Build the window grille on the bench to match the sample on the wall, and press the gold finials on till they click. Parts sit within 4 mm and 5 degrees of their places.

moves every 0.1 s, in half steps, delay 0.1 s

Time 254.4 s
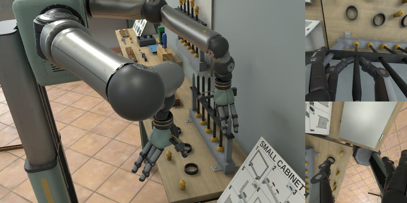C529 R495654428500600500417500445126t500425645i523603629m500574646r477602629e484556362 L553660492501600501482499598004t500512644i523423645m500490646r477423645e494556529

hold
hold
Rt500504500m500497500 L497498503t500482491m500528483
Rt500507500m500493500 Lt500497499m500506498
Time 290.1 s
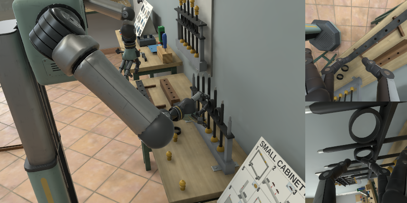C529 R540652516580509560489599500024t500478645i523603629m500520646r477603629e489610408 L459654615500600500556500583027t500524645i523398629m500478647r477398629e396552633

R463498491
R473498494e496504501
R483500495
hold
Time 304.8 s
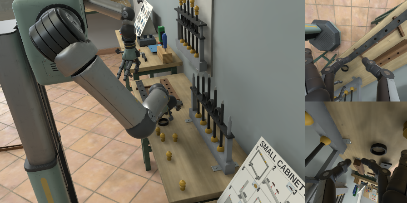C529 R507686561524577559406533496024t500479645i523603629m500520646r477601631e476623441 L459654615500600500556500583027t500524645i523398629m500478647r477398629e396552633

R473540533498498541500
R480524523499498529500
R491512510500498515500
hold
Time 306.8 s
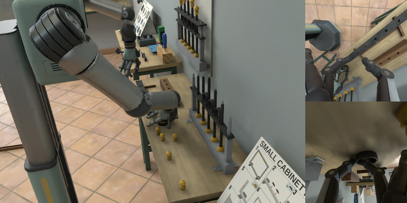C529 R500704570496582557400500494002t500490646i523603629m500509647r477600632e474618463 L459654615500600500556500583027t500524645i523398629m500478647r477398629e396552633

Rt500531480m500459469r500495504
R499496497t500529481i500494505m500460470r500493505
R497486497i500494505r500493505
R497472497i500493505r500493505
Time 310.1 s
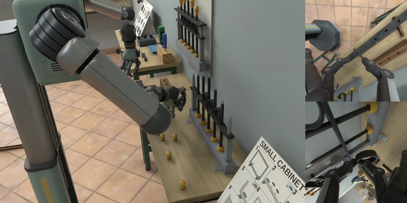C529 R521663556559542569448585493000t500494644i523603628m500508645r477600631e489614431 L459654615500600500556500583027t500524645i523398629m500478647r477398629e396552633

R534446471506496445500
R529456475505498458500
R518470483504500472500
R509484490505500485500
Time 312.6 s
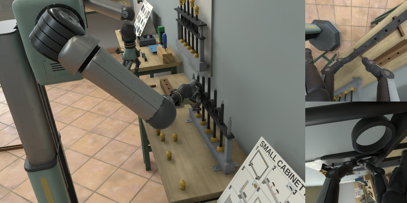C529 R538651551569509572489599498000t500493644i523603628m500508645r477600631e493611432 L459654615500600500556500583027t500524645i523398629m500478647r477398629e396552633

Rt500499500m500501500
Rr500499501
Rt500500499
Rt500500499m500501500
Rt500496499m500505500
Rt500490499m500509500r500501499
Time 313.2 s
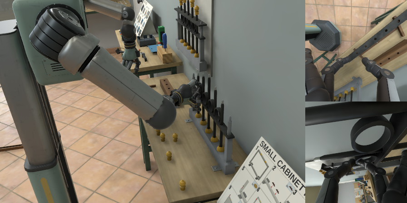C529 R538651551569509572489599498002t500490644i523603628m500510646r477600631e493611432 L459654615500600500556500583027t500524645i523398629m500478647r477398629e396552633

Rt500487500i500499501m500509501r500502498
Rt500490501
Rt500495501
Rr500503497
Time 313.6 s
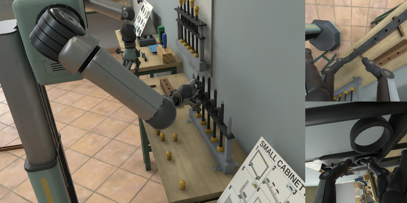C529 R538652551569509572489599498021t500479644i523603629m500518647r477600632e493611432 L459654615500600500556500583027t500524645i523398629m500478647r477398629e396552633

Rm500501500
Rr500504497
hold
hold
Rr500501499
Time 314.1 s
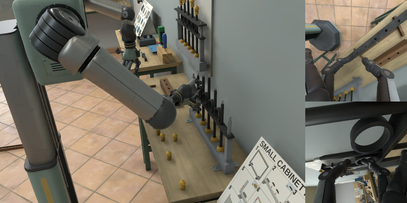C529 R538651551569509572489599498024t500478645i523603629m500520647r477602629e493611432 L459654615500600500556500583027t500524645i523398629m500478647r477398629e396552633

hold
R493498496
R483498495
R471498493
R463498491
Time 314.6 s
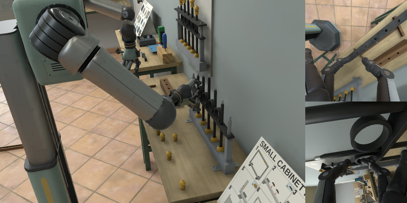C529 R537651551569509572489599498024t500478645i523603629m500520647r477603629e492611432 L459654615500600500556500583027t500524645i523398629m500478647r477398629e396552633

R459498489
R459498489
R463500493
R475498494
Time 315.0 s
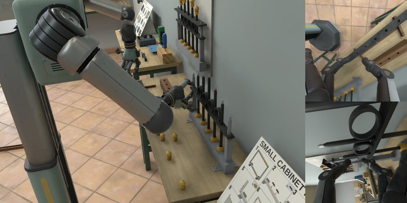C529 R528651549569509572489599498024t500478645i523603629m500520647r477603629e490613430 L459654615500600500556500583027t500524645i523398629m500478647r477398629e396552633

R483498495
hold
hold
hold
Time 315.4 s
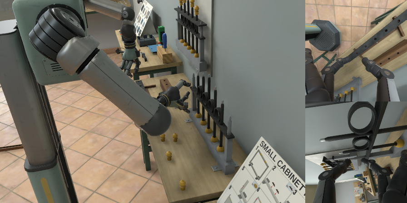C529 R525652548569509572489599498024t500478645i523603629m500520647r477603629e489614430 L459654615500600500556500583027t500524645i523398629m500478647r477398629e396552633

Lt500502501i500501501m500497500r500501501
Lt500515504i500508506m500485503r500508506
Lt500530505i500518513m500469504r500518513
Lt500544501i500525515m500455500r500525515
Lt500541496i500522512r500522512
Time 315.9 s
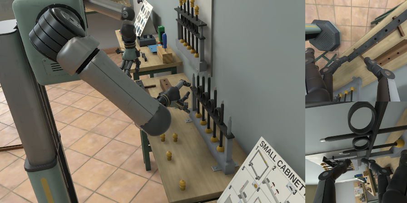C529 R525651548569509572489599498024t500478645i523603629m500520647r477603629e489614430 L459654615500600500556500583051t500534649i523404635m500465650r477404634e396552633

Lt500529495m500476496r500514507
Lt500516495i500506503m500488497
hold
Lt500503499
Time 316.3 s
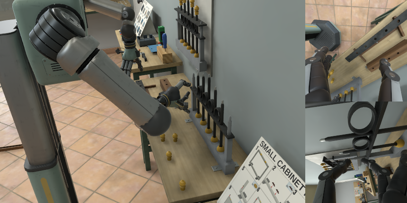C529 R525652548569509572489599498024t500478645i523603629m500520647r477603629e489614430 L459654615500600500556500583126t500573646i523425646m500428648r477425646e396552633

R495498484499500504500 Lt500498499i500504500m500503499r500504500
R488498459498500514500e515484459 Lt500494500i500508500m500507500r500508500
R482498430495500524500 L500504500500504500500t500490500i500510500m500510500r500510500
R478498409493502529500 L502512507500510500500t500489500i500510500m500510500r500510500
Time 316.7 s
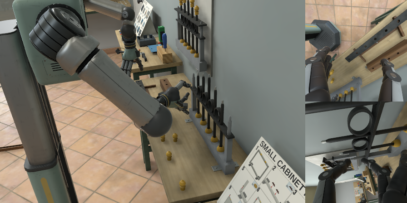C529 R524652545568513572484599497024t500478645i523602629m500520647r477603629e490613425 L459655615500600500556500583124t500572645i523430647m500430647r477430647e396552633

R474498402492502533500 L504520514500514500500t500490500i500510500m500510500r500510500
R474500402494500534500 L505524516501514498500t500492500i500511500m500510500r500511500
R475500404494500534500e505444401 L507526519501516498500t500494500i500511500m500511500r500511500
R476500402492502533500e501434402 L506530523500518500500t500494500i500511500m500511500r500511500
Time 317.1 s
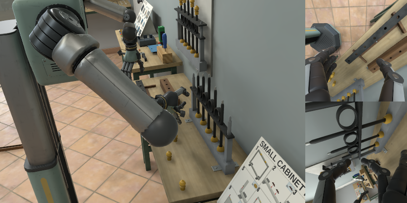C529 R519652524563533570462592491024t500478645i523602629m500520647r477603629e492605403 L460659618500600500563500577101t500561646i523443647m500442647r477443647e398552633

R476500402492502533500e494430406 L507532523500520500500t500494500i500511500m500511500r500511500
R476500401494502534500e486422404 L509534524501522498500t500493499i500511500m500511500r500512500
R474500402494500534500e480416408 L507536525500522500500t500492499i500510500m500510500r500505500
R474500400491500535500 L509536526502522501500t500491500i500505500m500504500r500505500
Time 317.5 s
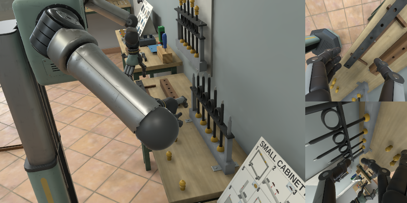C529 R514652503554552566440579487024t500478645i523602629m500520647r477603629e491590382 L462667623500600500574500567081t500555646i523456647m500455647r477456647e403552634

R474502400491500535500 L509536526501524498500t500490500i500503500m500504500r500504500e527512500
R475502398493502536500 L509536526501524498500t500490500e521514498
R475502398493502536500 L508536528501522498500t500494499i500505499m500505499r500504499
R474500400491500535500 L509536526500522500500t500502500i500501500m500501500r500501500
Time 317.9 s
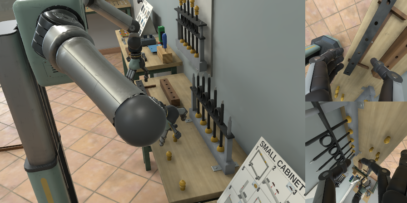C529 R508653481539568562422560484024t500478645i523602629m500520647r477603629e483573364 L465675630500600500585500553066t500545645i523461647m500461647r477461647e409554634

R474502400491500535500 L509536526502522501500t500501500e535518496
R477504399491500535500 L509536526500522500500t500497500e526520496
R478504401491500535500 L507536525501522498500t500488499i500505500m500505500r500505500
R477504399491502537500 L509534524501522498500t500499500i500499500m500499500r500499500
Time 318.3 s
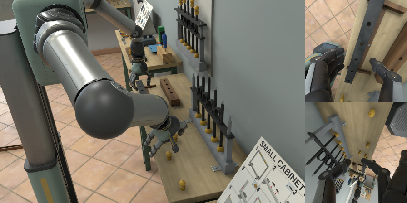C529 R503653459521579557409538481024t500478645i523602629m500520647r477603629e470559353 L467684636499600500593501537063t500544645i523462647m500462647r477462647e415557633

R477502399493502536500 L506528521500518500500t500499500i500499500m500499500r500499500
R477502399493500536500 L504522516500514500500
R481502412492500531500 L505516512503510499500
R487502433493500523500 L503514511503510499500
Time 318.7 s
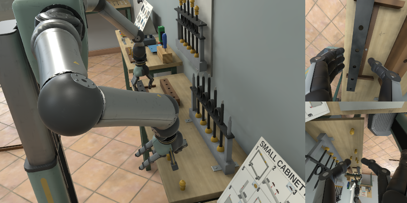C529 R497654435498586551402509481024t500478645i523602629m500520647r477603629e457553348 L469691641500600500597500523059t500539645i523462647m500462647r477462647e422561632

R491502462496500513500 L501510509500508500500
R495500484498500506500 L501504504
R497500495499500502500
hold
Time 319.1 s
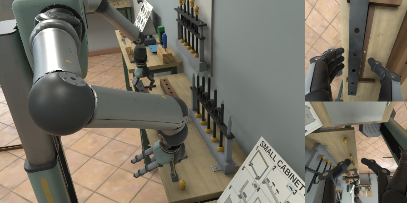C529 R496655428491587549402500481024t500478645i523602629m500520647r477603629e456553348 L469693642500600500598500519059t500539645i523462647m500462647r477462647e423562632

hold
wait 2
R500500500
hold
hold
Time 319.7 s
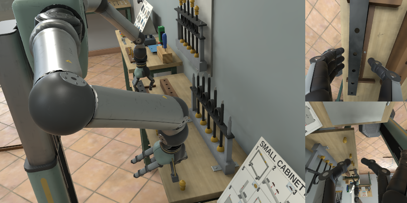C529 R496655428491587549402500481024t500478645i523602629m500520647r477603629e457553348 L469693642500600500598500519059t500539645i523462647m500462647r477462647e423562632

hold
L494514498t500496500i500504500m500504500r500504500
L492530498t500495500i500505500m500505500r500505500
L493538496i500505500m500505500r500505500
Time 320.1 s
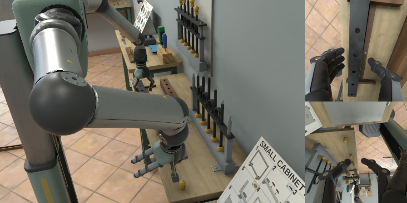C529 R496655428491587549402500481024t500478645i523602629m500520647r477603629e457553348 L469695642500600500598500519057t500538645i523463647m500464647r477463647e424562632

L496536499t500495500i500505500m500505500r500505500
L498528499t500495500i500505500m500506500r500505500
L498516499t500495500i500506500m500506500r500505500
Lt500495500i500506500m500506500r500505500
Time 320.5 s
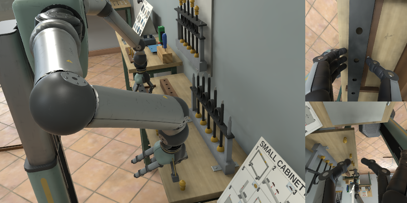C529 R496655428491587549402500481024t500478645i523602629m500520647r477603629e457553348 L468703642500600500598500519045t500533645i523469647m500470647r477469647e428567630

Lt500495500i500506500m500506500r500505500
Lt500495500i500506500m500506500r500505500
Lt500499500i500501500m500501500r500505500
Lt500493498i500504499m500504499r500503499
Lt500480494i500510497m500511497r500509498
Lt500469487i500517494m500517494r500515495
Lt500467486i500519494m500519494r500517495
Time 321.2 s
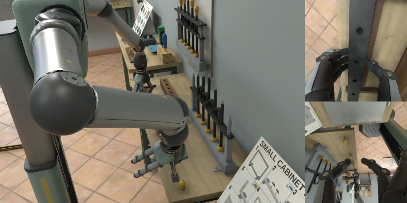C529 R496655428491587549402500481024t500478645i523602629m500520647r477603629e457553348 L468703642500600500598500519037t500529645i523474647m500474647r477474647e428568630

Lt500467486i500519494m500520494r500518494
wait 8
L500488500
L500474500
L500446500
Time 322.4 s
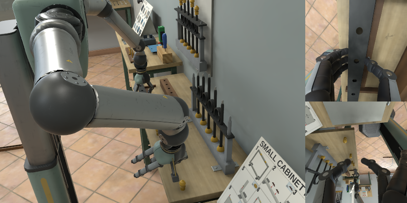C529 R496655428491587549402500481024t500478645i523602629m500520647r477603629e457553348 L468702642499600500598501519035t500528645i523475647m500475647r477475647e428568630

L500422494
L508404467
L519408439
L529422419
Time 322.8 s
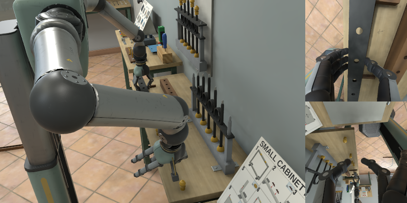C529 R496655429491587549402500481024t500478645i523602629m500520647r477603629e457553348 L470687638500600500598500519035t500528645i523475647m500475647r477475647e420560632

L532436409e515482500
L533440408
L533440406
L531440405
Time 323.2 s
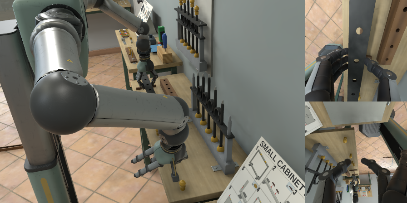C529 R496655428490587549402500481024t500478645i523602629m500520647r477603629e457553348 L477674619500600500598500519035t500528645i523475647m500475647r477475647e420555633

L531442407
L530442409
L531440407e556484488
L531440407e564482482
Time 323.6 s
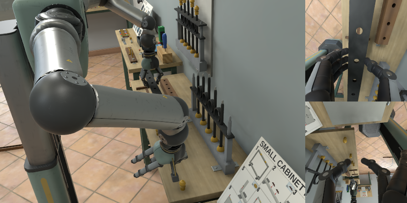C529 R496655428491587549402500481024t500478645i523602629m500520647r477603629e457553348 L484663599500600500598500519035t500528645i523475647m500475647r477475647e428554632

L533440408e570484478
L531442407e573482472
L530442409e573486468
Re506500502 L531438405e577476461
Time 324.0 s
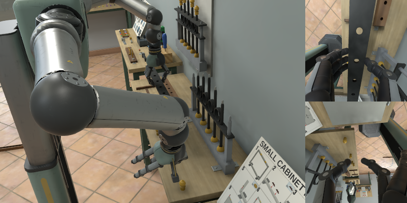C529 R496655428491587549402500481024t500478645i523602629m500520647r477603629e457553348 L492652579500600500598500519035t500528645i523475647m500475647r477475647e443551627

L529440406e581454454
L531440407e582436444
L531440407e579440434
L528442408e569442431
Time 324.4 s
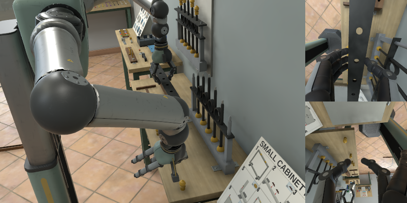C529 R496655428491587549402500481024t500478645i523602629m500520647r477603629e457552348 L500640559500600500598500519035t500528645i523475647m500475647r477475647e461542617

L530440411e559440430
L529440413499500497500e552446426
L530440411e548444419
L530440411e542446417
